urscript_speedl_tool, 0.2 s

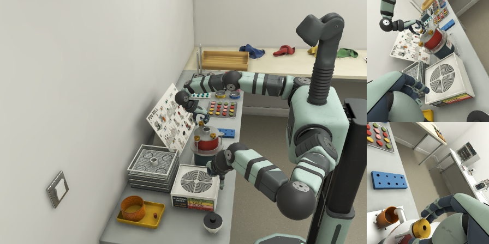R 44 905 1364, 1 100 0, 95 -1 32, 35, tips 13 15 104, 20 63 105, 6 63 105, -9 34 55. L 84 824 850, 0 100 0, 31 0 -95, 41, tips 13 -2 104, 12 -76 106, 5 -37 63, -8 -34 56. Base. Camera 1118, -3 55 84, 100 5 0

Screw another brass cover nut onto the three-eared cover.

speedl(in_tool([0.000, 0.000, 0.000, 0.00, 0.00, 0.00]), a=5) # right
rq_move(157) # right
set_thumb([-0.001, 0.017, 0.000]) # right
set_index([0.000, -0.018, 0.000]) # right
set_middle([0.000, -0.014, 0.000]) # right
set_ring([0.000, 0.000, 0.000]) # right
speedl(in_tool([0.001, -0.002, 0.000, 0.00, 0.00, 0.00]), a=5) # left
rq_move(125) # left
set_thumb([0.000, 0.000, 0.000]) # left
set_index([0.000, 0.000, 0.000]) # left
set_middle([0.000, 0.000, 0.000]) # left
set_ring([0.000, 0.000, 0.000]) # left
set_base([0.000, 0.000, 0.00])
